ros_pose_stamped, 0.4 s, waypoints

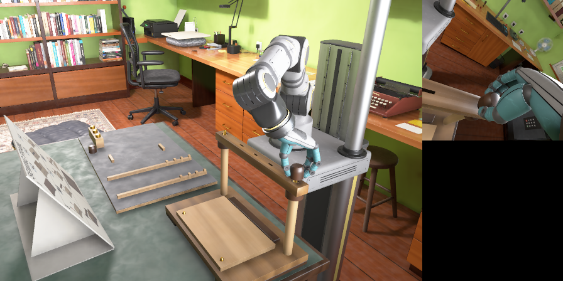R 355 342 251, -1 -3 -100, -91 42 0, 21, tips 13 22 104, 20 55 105, 6 57 105. Base. Camera 828 815 620, -44 -79 -42, -87 49 0
pose: {position: {x: 0.3551, y: 0.3418, z: 0.2513}, orientation: {x: 0.539, y: -0.842, z: 0.011, w: 0.012}}
gripper: {position: 0.0211}
thumb: {thumb_x: 0.0131, thumb_y: 0.0220, thumb_z: 0.1043}
index: {index_x: 0.0199, index_y: 0.0546, index_z: 0.1047}
middle: {middle_x: 0.0055, middle_y: 0.0567, middle_z: 0.1050}
base: {forward: 0.0000, left: 0.0000, turn_left: 0.000}

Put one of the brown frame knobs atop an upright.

pose: {position: {x: 0.3551, y: 0.3418, z: 0.2453}, orientation: {x: 0.539, y: -0.842, z: 0.009, w: 0.012}}
gripper: {position: 0.0060}
thumb: {thumb_x: 0.0126, thumb_y: 0.0358, thumb_z: 0.0999}
index: {index_x: 0.0189, index_y: 0.0485, index_z: 0.1031}
middle: {middle_x: 0.0059, middle_y: 0.0497, middle_z: 0.1028}
base: {forward: 0.0000, left: 0.0003, turn_left: 0.000}
